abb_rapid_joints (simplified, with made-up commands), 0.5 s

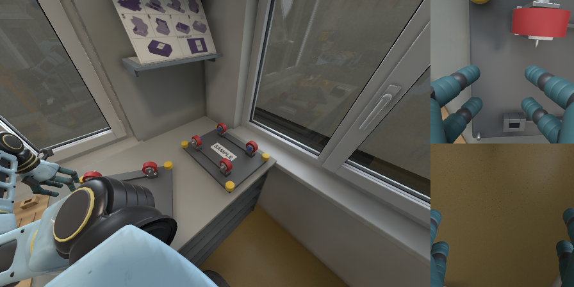R joints 53 92 -121 132 32 -45 56, 173 -338 573, 1 0 -100, 99 16 1, 112, tips 19 -66 131, 19 66 131, -19 66 131, -19 -66 131. L joints -61 26 98 84 68 -105 77, -65 674 789, 12 -1 -99, 87 -48 11, 41, tips 19 29 131, 19 -29 131, -19 -29 131, -19 28 131. Torso joints 557. Base. Head 44 41. Camera 110 59 1266, 54 53 -65, 70 -72 0
T_ROB_R: MoveAbsJ [52.9,92.2,-120.5,131.7,32.1,-45.0,55.8], v10, fine, tool0;
T_ROB_R: g_MoveTo 111.7;
T_ROB_R: Set_thumb [18.6,-65.9,131.1];
T_ROB_R: Set_index [18.6,65.7,131.2];
T_ROB_R: Set_middle [-18.6,65.7,131.2];
T_ROB_R: Set_ring [-18.6,-65.8,131.2];
T_ROB_L: MoveAbsJ [-61.5,26.0,97.9,83.6,68.4,-104.6,76.8], v10, fine, tool0;
T_ROB_L: g_MoveTo 41.4;
T_ROB_L: Set_thumb [18.7,28.8,131.2];
T_ROB_L: Set_index [18.6,-28.8,130.8];
T_ROB_L: Set_middle [-18.6,-28.7,131.3];
T_ROB_L: Set_ring [-18.6,28.3,131.0];
Set_torso [557.0];
Set_base [0.0,0.0,0.0];
Set_head [44.1,40.8];

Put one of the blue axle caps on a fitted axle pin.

T_ROB_R: MoveAbsJ [52.9,92.3,-120.5,131.8,32.2,-45.1,55.6], v10, fine, tool0;
T_ROB_R: Set_thumb [18.6,-65.8,131.2];
T_ROB_R: Set_ring [-18.6,-65.7,131.2];
T_ROB_L: MoveAbsJ [-59.5,31.1,102.9,53.1,52.8,-95.5,52.3], v300, fine, tool0;
T_ROB_L: Set_thumb [18.7,29.1,131.1];
T_ROB_L: Set_index [18.6,-28.9,130.8];
T_ROB_L: Set_middle [-18.6,-28.4,130.8];
T_ROB_L: Set_ring [-18.6,28.2,130.6];
Set_torso [556.1];
Set_base [-0.1,0.0,0.0];
Set_head [43.9,40.9];
